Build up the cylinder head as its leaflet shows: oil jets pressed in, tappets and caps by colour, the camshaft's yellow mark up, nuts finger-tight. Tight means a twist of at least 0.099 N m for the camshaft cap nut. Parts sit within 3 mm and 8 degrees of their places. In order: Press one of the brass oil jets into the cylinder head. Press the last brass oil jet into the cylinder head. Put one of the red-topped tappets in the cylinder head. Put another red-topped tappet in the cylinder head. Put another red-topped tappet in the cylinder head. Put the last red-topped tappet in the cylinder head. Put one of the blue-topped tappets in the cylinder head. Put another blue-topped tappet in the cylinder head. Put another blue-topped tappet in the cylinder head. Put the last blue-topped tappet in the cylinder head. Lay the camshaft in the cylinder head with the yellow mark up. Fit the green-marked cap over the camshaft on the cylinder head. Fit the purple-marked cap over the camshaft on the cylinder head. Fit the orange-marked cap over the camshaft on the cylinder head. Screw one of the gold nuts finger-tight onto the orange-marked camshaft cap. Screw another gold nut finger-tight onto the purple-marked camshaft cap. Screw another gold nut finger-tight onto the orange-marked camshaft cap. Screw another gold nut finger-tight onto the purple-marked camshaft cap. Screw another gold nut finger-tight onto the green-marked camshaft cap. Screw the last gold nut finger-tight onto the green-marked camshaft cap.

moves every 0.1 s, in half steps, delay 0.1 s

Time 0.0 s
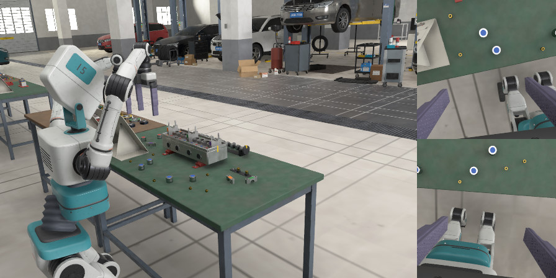C517 R429590645500600501558500419128e417549576 L383605727500600500558500419128e313562716

hold
R500496500 L500496500
R500486500e500486500 L500486500e500486500
R500472500e500468500 L500470500e500470500
R500458500e500458500 L500458500e500458500
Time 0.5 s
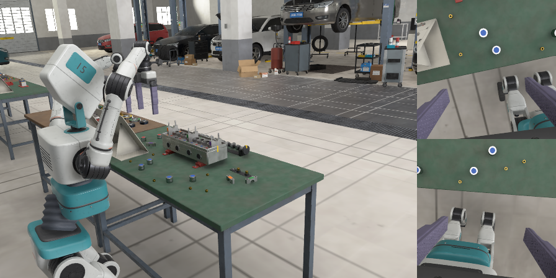C517 R429586645500600500558500419128e417546576 L383602727500600500558500419128e313559716

R500448500e499458504 L500450500e502456498
R500450500e499458504 L500450500e502456498
R500456500e500458502 L500454500e502456498
R500458500e500458500 L500458500e500458500
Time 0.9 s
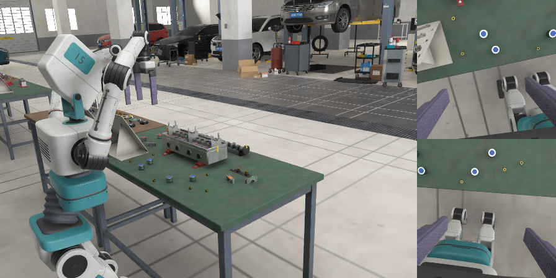C517 R429575645500600500558500419128e417537577 L383591727500600500558500419128e313549716

R500460500e500458498 L500460500e500458500
R500460500e500458500 L500460500e500458500
R500458500e500460500 L500460500e500458500
R500460500e500460500 L500460500e500460500
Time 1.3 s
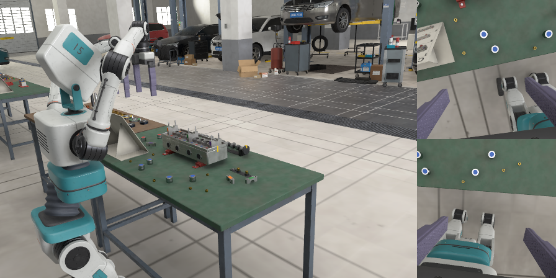C517 R429566645500600501558500419128e417528577 L383582727500600500558500419128e313540716

R500462500e500460500 L500460500e500460500
R500464500e500460498 L500464500e498462502
R500472500e503460494 L500472500e495464503
R500486500e503474494 L500486500e495478503
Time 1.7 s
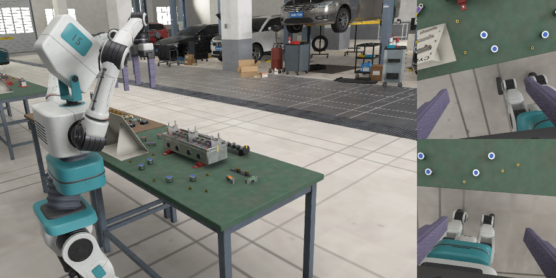C517 R429559645500600501558500419128e417519576 L383574727500600500558500419128e313532716

hold
hold
hold
hold
hold
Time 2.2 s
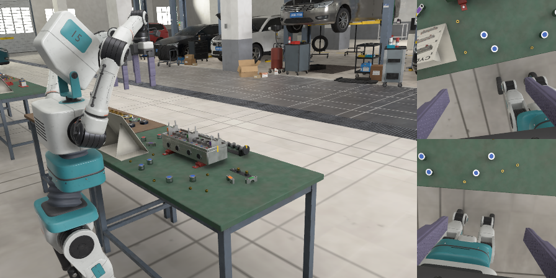C517 R429558645500600501558500419128e417518576 L383574727500600500558500419128e313531716

hold
L497498504
L491496507502498498500
L486496510502496498500
L482494512502496498500e483498493
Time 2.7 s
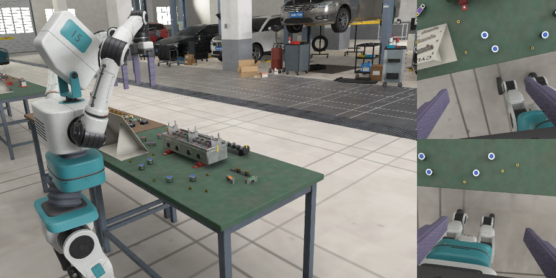C517 R429558645500600501558500419128e417518576 L382573728501600501559500419128e311531717

L477492517502494498500e477496491
L471490520505492497500e471498492
L465490521505492497500e465500493
L460490523503492496500e463502491
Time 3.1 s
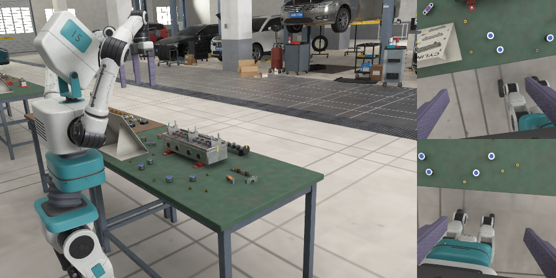C517 R429558645500600501558500419128e417518576 L377572732503600503563501422128e305531715

L458492526503490494500e459504490
L454492528505490495500e453506489
L448494527505490495500e451508489
L444496526503488494500e449512489
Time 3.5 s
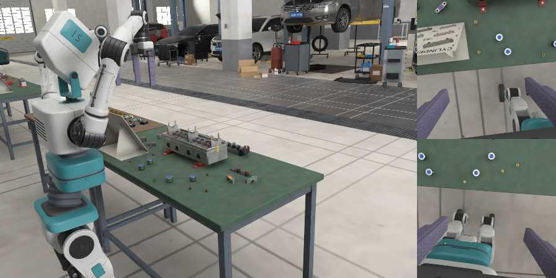C517 R429558645500600501558500419128e417518576 L367570737507600506568500427128e294532713

L442500526501488494500e447518488
L440504524501490492500e445522488
L438508521499490492500e443526488
L441514520499490492500e445530488
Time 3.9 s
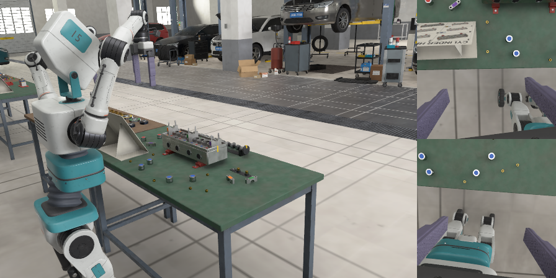C517 R429558645500600501558501419128e417518576 L354570743513599508574496433128e282538711

L443520518497492492500e447534490
L447524517495494491500e449540493
L452530513495494489500e450544495
L458536508495496489500e454550495
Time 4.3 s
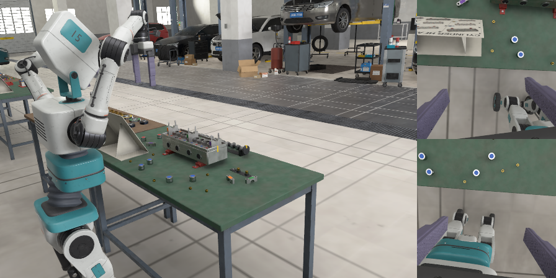C517 R429558645500600501558501419128e417518576 L342575747520598506577488437128e270547709

L465540505495500489500e460554500
L473544502493502491500e465556503
L484546500491504491500e473556508
L492548497493508491500e478558511
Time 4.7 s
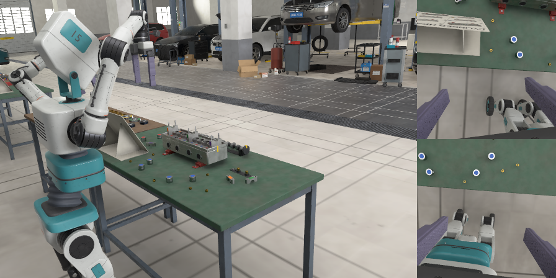C517 R429558645500600501558501419128e417518576 L335584748529596502576478438128e262560710

L501548492494512489500e484560514
L512548488493514491500e491560519
L520546487493516491500e501558524
L527542484493520491500e508554527
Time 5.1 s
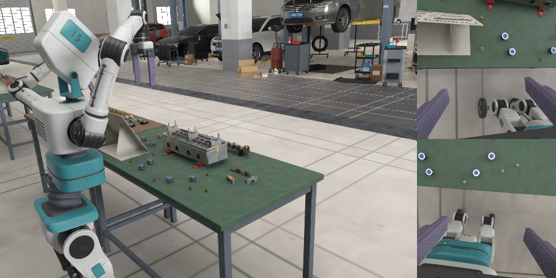C517 R429558645500600501558501419128e417518576 L336595746537593494567469433128e259573714

L533538479493524493500e516554533
L538534475495526495500e523546536
L542530474495528495500e527540536
L544524472497528495500e531534537
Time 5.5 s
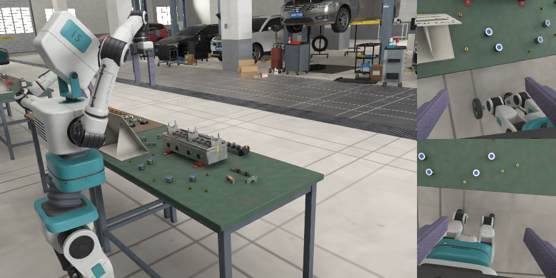C517 R429558645500600501558500419128e417518576 L345604741540590480550461422128e264583721

L545520470500530498500e533522535
L543516470502530500500e537514536
L541510469504530501500e538508532
L538506471506530501500
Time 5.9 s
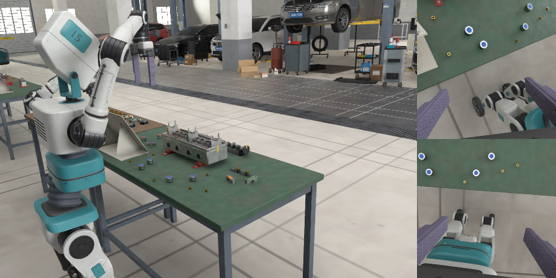C517 R429558645500600501558500418128e417518576 L353607735536590474533461414128e272587728

L534504473508530503500
L530502474509528505500e541492524
Re503494496 L526500475509526505500e532478519
L521498479511524506500e529472512
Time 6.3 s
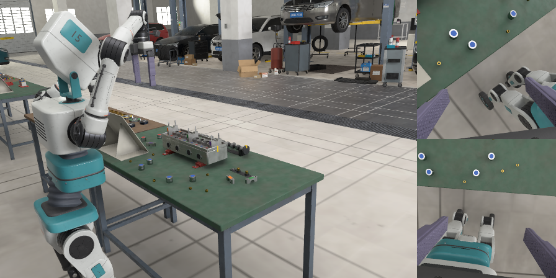C517 R429558645500600501558500418128e417517576 L361608728526592472513468406128e281585734

L517496480513526506500e531464510
L514494484515524508500e531462510
L510492487515520508500e529464508
L505494491515516510500e521466505
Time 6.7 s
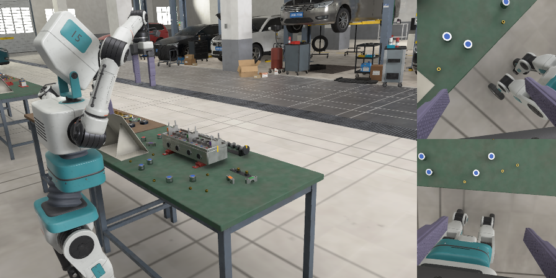C517 R429558645500600501558500419128e417518576 L364607725518596478499477403128e287578736

L501494496515514508500e516466500
L498494498513512508500
L498494500513510508500e512470498
L498494502511508508500e507468495
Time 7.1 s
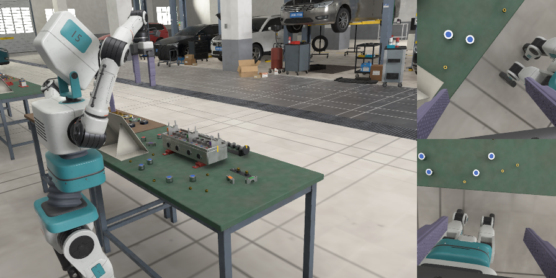C517 R429558645500600500558500419128e417518576 L364606724508599488489489401128e290571736

L496492501511506508500
L493492503509506507500e505472493
L493492503509504505500e501474492
L493494503507504505500e501478492
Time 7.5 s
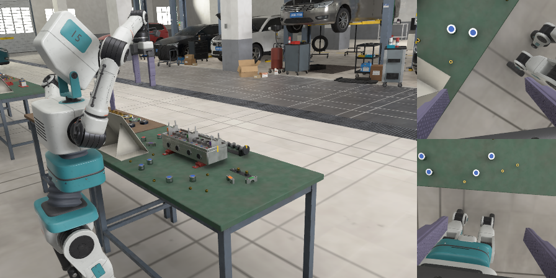C517 R429558645500600501558500418128e417518576 L363604725503600494486495401128e291565734

L493496503507504505500
L495496503506502503500
L498496502504500503500e499488496
L498498502
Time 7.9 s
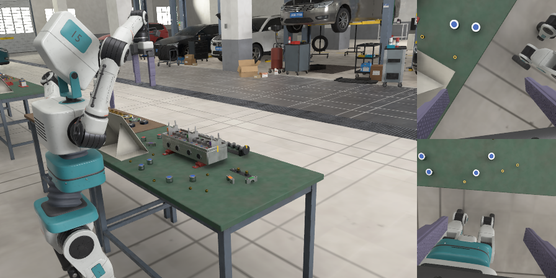C517 R429558645500600500558500419128e417518576 L362603725500600499484500401128e292562733

hold
hold
hold
hold
R497500504502500502500
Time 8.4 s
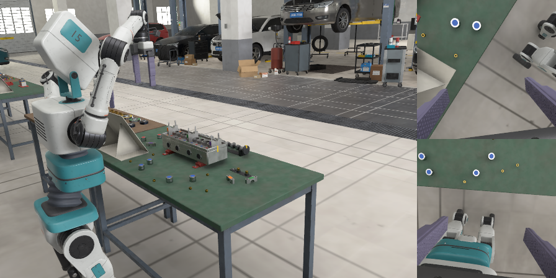C517 R429558645500600501558501419128e417518576 L362603725500600500484500401128e292562733

R493504509505502507500
R488508516508504511500
R480510523512506516500
R474510529515508522500
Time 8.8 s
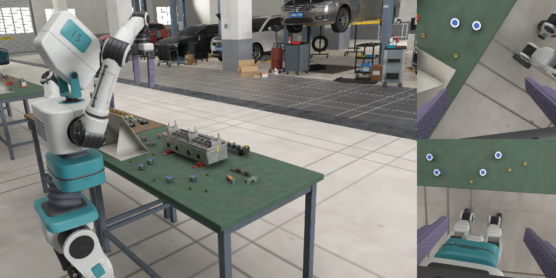C517 R425560649490599508554512417128e420519575 L362603725500600500484500401128e292562733

R469508534518512527500e520508487
R462504539519516533500e521508483
R453494544523518540500e529512482
R451486547523522548500e535518479
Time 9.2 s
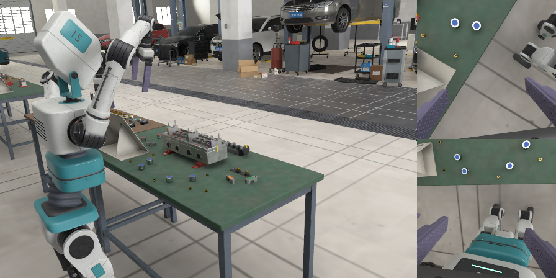C517 R418560657470593523540534415128e425521571 L362603725500600500484500401128e292562733

R450474551523526554500
R454460552519532561500
R458444551518536569500
R471428548515538577500
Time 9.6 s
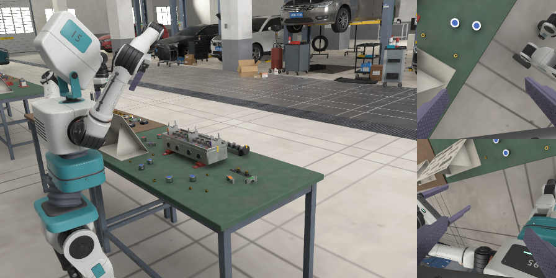C517 R408552669442567547499557418128e434527566 L362603725500600500484500401128e292562733

R489416547510542584500
R514408544505544594500e540538461
R541406538500546601500
R572412533493546606500
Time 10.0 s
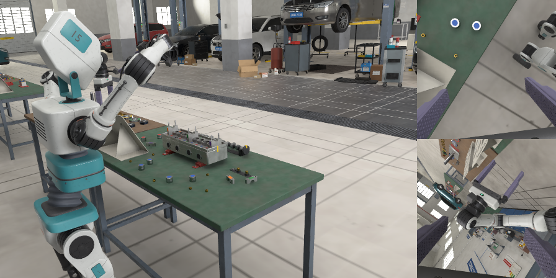C517 R410533678432518571438537431128e442535558 L362603725500600500484500401128e292562733

R601426527486544611500
R629450518481544619500
R648484509476542622500
R658522500474538626500
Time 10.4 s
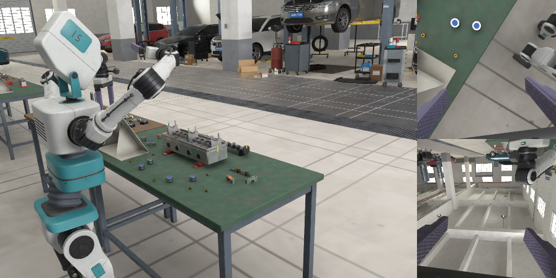C517 R442522682468478592423449461128e450546548 L362603725500600500484500401128e292562733

R659562492470536627500
R648602483466534624500
R625634471465534620500
R596656461461532614500
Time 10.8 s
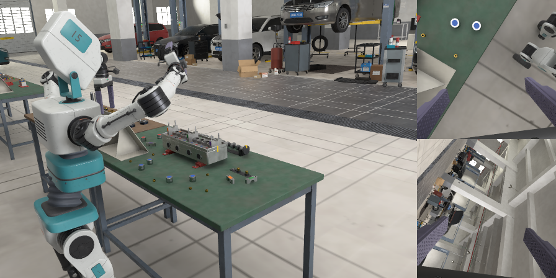C517 R469542678506488599484402489128e453560537 L362603725500600499484500401128e292562733

R570668451461530605500
R542668443458530595500e495534465
R521662436458530585500e496536469
R504646428457530575500e495528477
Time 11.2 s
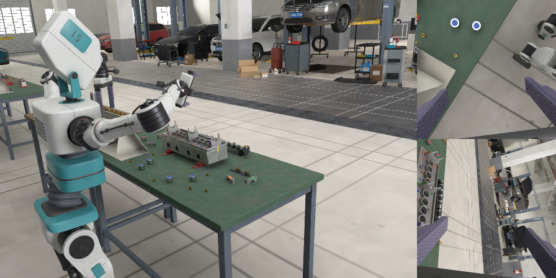C517 R479583663524534591562422513128e452568529 L362603725500600500484500401128e292562733

R495630421455530562500e495518481
R488614415456528552500e496516487
R486598413457528544500e497512492
R487586409456526538500e497510492
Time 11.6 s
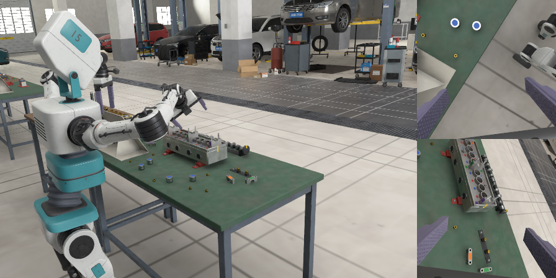C517 R476605647521565573587454516128e451573525 L362603725500600500484500401128e292562733

R485570407459526533500e497506493
R483558407460526529500e499506496
R481546406460524525500e500506498
R481538410462522523500
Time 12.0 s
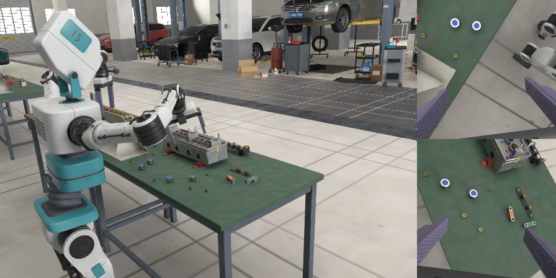C517 R471619624514589543598482506128e450575523 L362603725500600500484500401128e292562733

R480530414465520519500
R481522419467518516500
R481516422470518514500
R484510431472516512500
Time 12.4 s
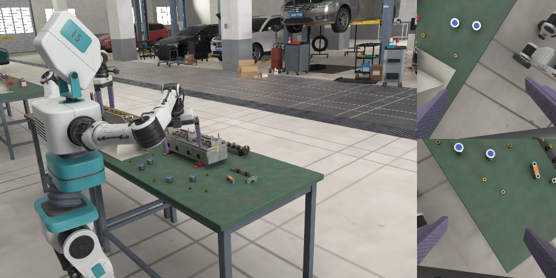C517 R466624606506598520600495493128e449576521 L362603725500600500484500401128e292562733

R484506439475512508500e502506500
R488502446477510507500
R488500454481510505500
R491498462485508504500
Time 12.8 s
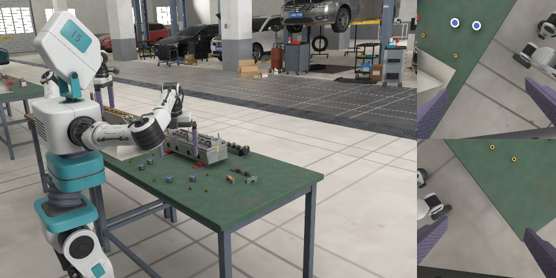C517 R463624595502600505599499486128e449577520 L362603725500600500484500401128e292562733

R492500471489506505500
R495500481492504503500
R497500492
hold
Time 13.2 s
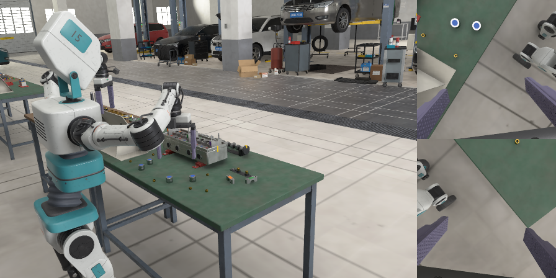C517 R462624591500600500599500483128e448577520 L362603725500600500484500401128e292562733

hold
hold
B500500502
B500500508
R500500500 B500500516
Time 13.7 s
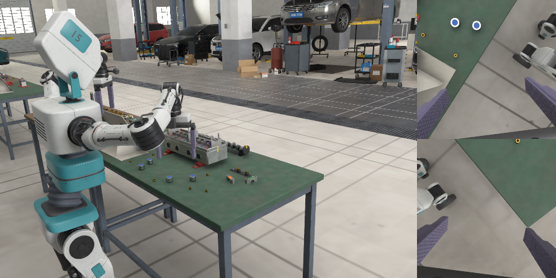C517 R462624593500600500599500485128e449577521 L360603725500600500486500401128e290562733

B500500523
B500500531
L498500500 B500500538
R500500502 B500500545
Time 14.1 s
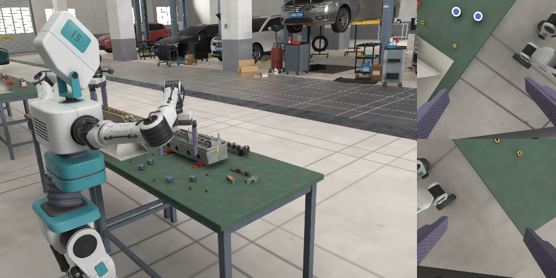C517 R463624605500600500600500495128e457577531 L348603727500600500496500400128e279562727

B500500551
B500500558
B500500563
L498500500 B500500568
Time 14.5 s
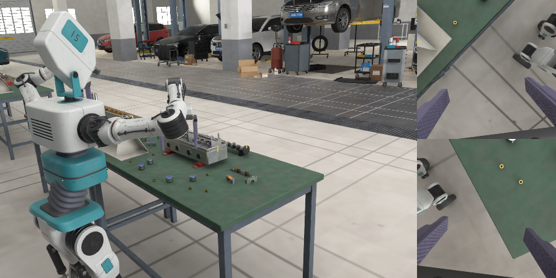C517 R462624624500600500599500511128e469577552 L329603726500600500511500401128e260562715

B500500572
R500500502 B500500575
B500500578
B500500580
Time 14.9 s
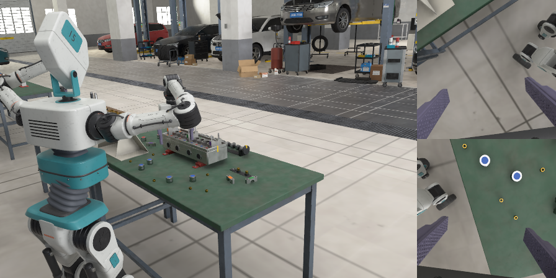C517 R454624655500600500593500536128e478577583 L300603718500600500536500407128e238562693

B500500582
B500500583
B500500583
R500500500500500500500 B500500581
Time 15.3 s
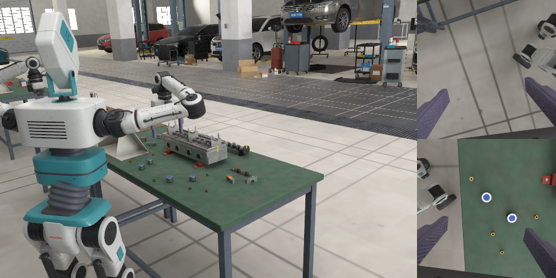C517 R441624678500600500583500556128e481577617 L277603706501600500556500417128e220562664

B500500580
B500500578
B500500575
B500500570
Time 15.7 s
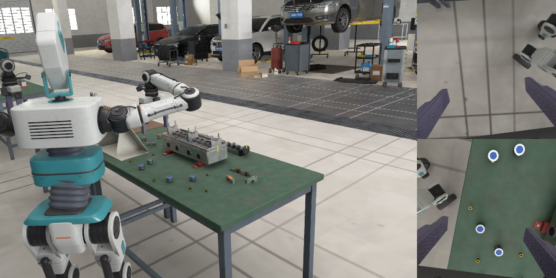C517 R420624702500600500565500576128e475577650 L253603685501600500576500435128e211562633

L500500500 B500500566
B500500562
R502498500 B500500556
B500500550
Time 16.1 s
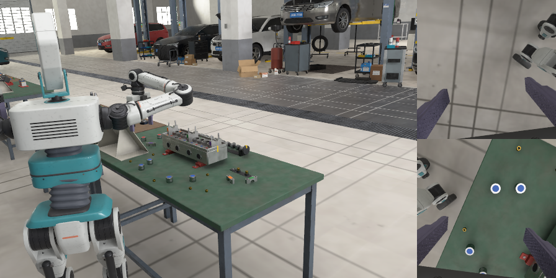C517 R404624713500600500552500585128e465577674 L242603670501600500586500448128e209562608

R502500498 B500500544
B500500537
L500500502 B500500529
B500500521
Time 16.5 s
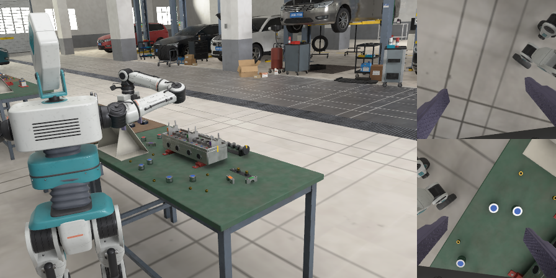C517 R391624719500600500542500591128e457577688 L236603658501600500591500459128e210562592

L502500502 B500500514
R502500500
B505500494
B514500478
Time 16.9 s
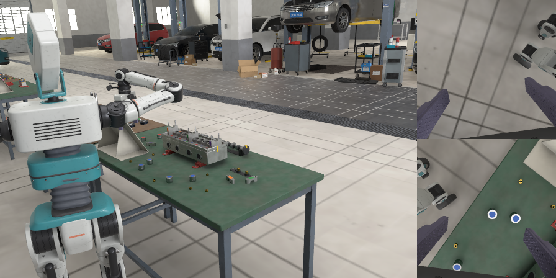C517 R390624721500600501541499591128e455577690 L235603658500600500591500459128e210562591

R500502502 B525499461
L499502508 B535498447
R502502502 L501500506500502502500 B541498438
B542498436
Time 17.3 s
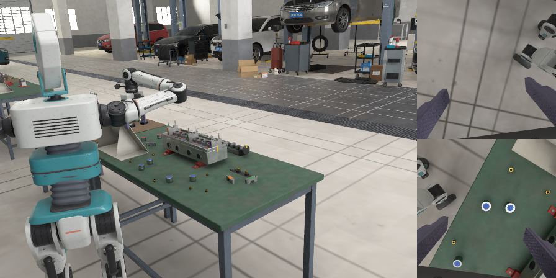C517 R401624726500600500553500585128e462577686 L239603686500600500584500446128e205562624

L502500500500500500500 B539498439
B533498448
B524499462
B513499479
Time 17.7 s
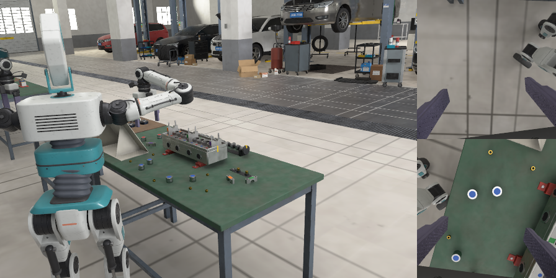C517 R415624729500600500566500575128e468577680 L248603716500600500575500434128e204561660

R498498498 L497498493
R498498498 B500500500
B500500499
B502500496
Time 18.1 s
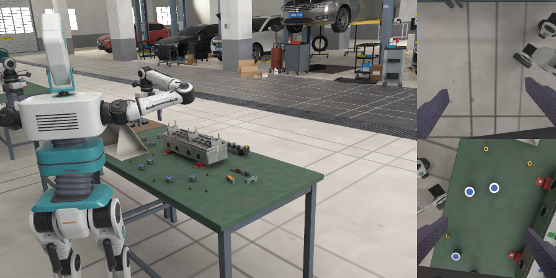C517 R416624729500600500567500574128e469577679 L249603717500600500574500433128e205562663

B504500494
B506500493
B506500491
B506500490
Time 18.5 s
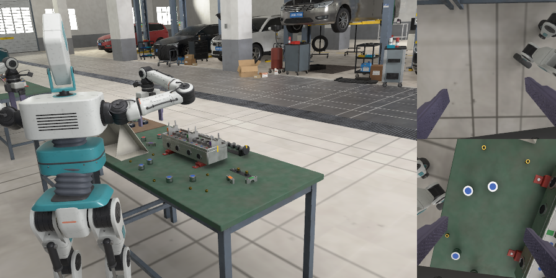C517 R418624730500600500569500573128e469577679 L251603721500600500573500431128e205562668

B507500489
B508500489
B508500488
B509500486
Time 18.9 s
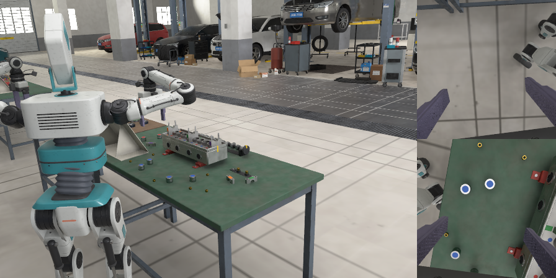C517 R421624730500600500571500570128e471577677 L254603728500600500570500429128e206562675

B509500485
B510500485
B510500485
B510500484
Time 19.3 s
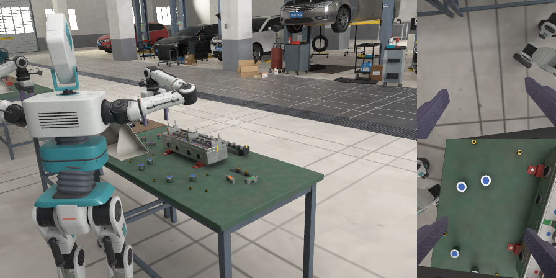C517 R425624730500600500575500566128e472577675 L258603737500600500566500425128e208562686

B510500483
B511500483
B511500484
B511500484
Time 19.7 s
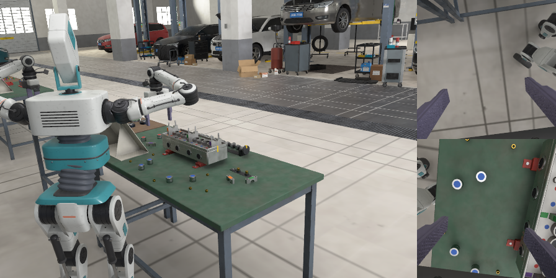C517 R429624730500600500578500563128e473577673 L262603744500600500563500422128e210562697

B511500484
B510500484
B510499484
B509499485
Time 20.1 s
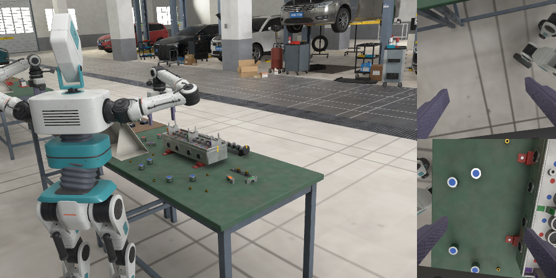C517 R433624730500600500581500559128e475577671 L268603752500600500559500419128e213562708

B509500486
B509500487
B508500488
B507500488
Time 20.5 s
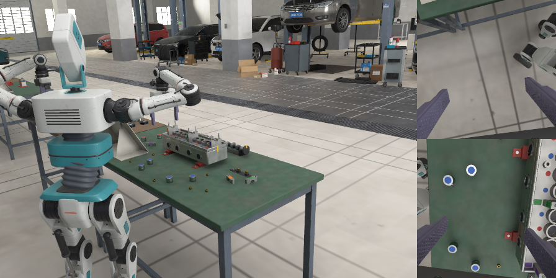C517 R437624730500600500583500556128e476577669 L272603759500600500556500417128e216562716

B507500489
B506500491
B505500492
B504500493
